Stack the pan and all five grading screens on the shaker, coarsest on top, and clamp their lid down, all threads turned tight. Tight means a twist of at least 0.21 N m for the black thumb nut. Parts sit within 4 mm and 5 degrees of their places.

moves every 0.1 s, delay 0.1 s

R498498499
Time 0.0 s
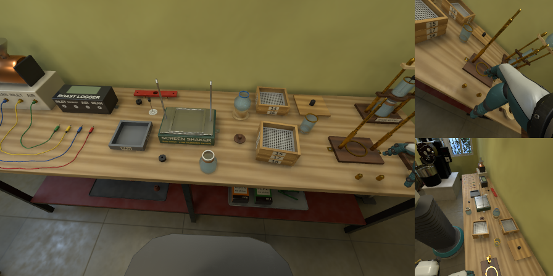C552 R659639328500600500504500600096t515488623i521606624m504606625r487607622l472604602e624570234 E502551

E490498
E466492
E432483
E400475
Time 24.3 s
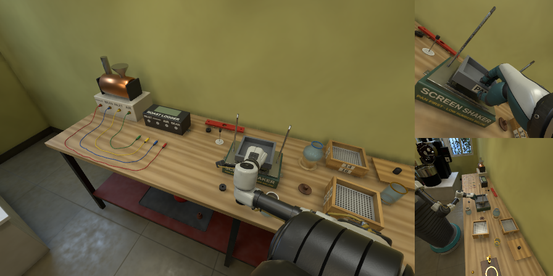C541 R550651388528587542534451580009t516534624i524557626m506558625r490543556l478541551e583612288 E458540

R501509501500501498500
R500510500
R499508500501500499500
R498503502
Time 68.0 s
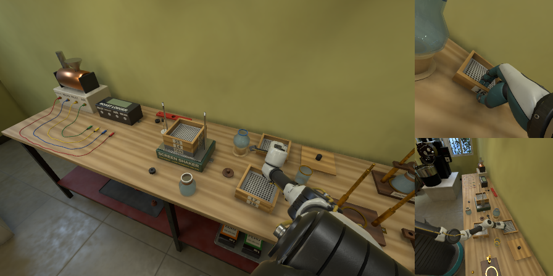C541 R585676420514595529541468585022t515528624i523565626m507565626r490540566l478539560e567612309 E458540

Rt500504500i500495500m500494500
Rt500504500i500495500m500494500
Rt500499500i500494500m500494500
Ri500494500m500499499
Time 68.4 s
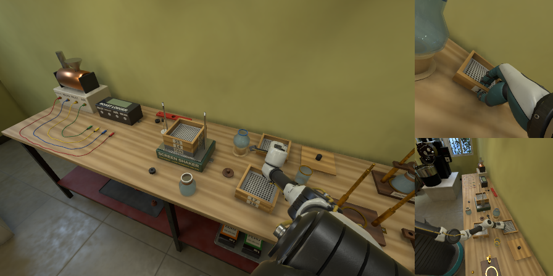C541 R585676420514595529541468585010t515532625i523558626m507557626r490540566l478539560e567612309 E458540

Rt500503499i500499499m499497498
Rt501511498i499498499m499496498r500500499l501500499
Rt501517495i499496497m499493497r500500497l501500497
Rt502519494i499493497m500492496
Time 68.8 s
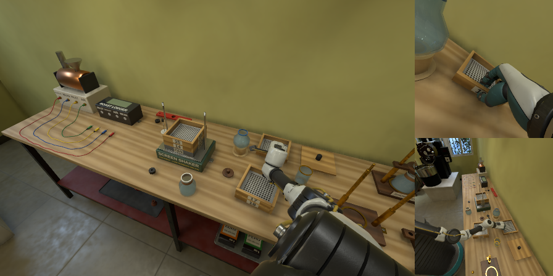C541 R585676420514595529541468585009t515532625i524556626m506556626r490540566l479539560e567612309 E458540

R500495499t502517494r500500497
R500489499m499491496r500500497l501500497
R499484499502500498500i498492497
R499483498504500497500t501516495r500500497
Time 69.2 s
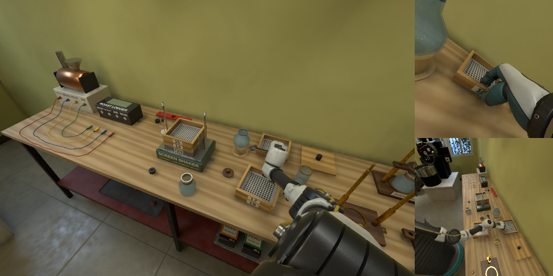C541 R585675420514595529541468585007t515534624i524556625m507556626r490540562l479539556e568611308 E458540

R499482497507500497500m499490495r500500497l500500498
R499480497508500496500
R498482497508500497500
R498485498507500497500t502515495m500488494r500501498l500501498
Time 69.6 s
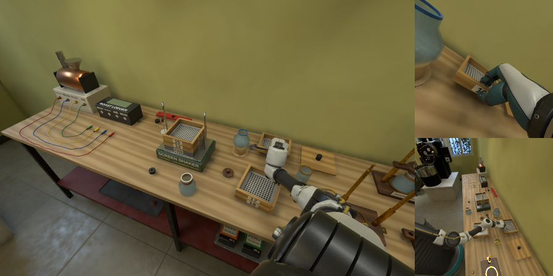C541 R585668420518592536540460583008t514535624i524557626m506557627r490540559l479539553e574609305 E458540

R498489499
R498493499502500499500
R499496499i498490496r500501499l500501499
hold
